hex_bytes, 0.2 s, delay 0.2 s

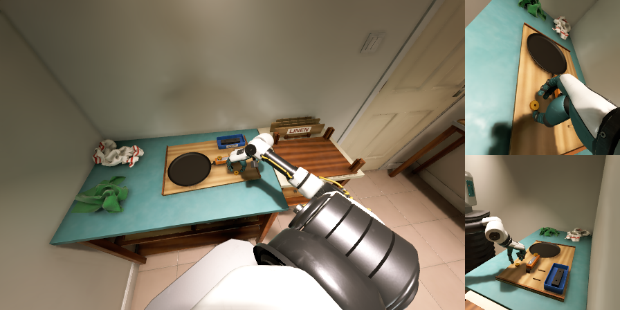R 25 637 484, 0 100 0, -97 0 23, 36, tips 15 21 125, 24 72 125, 6 72 125, -10 40 66, -21 39 60. Base. Head -38 47. Camera 1493, 0 74 67, 100 -1 0

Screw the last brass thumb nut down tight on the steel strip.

7EC8008048008008009F0800800800800800800800800800800800800800800800800800800800800
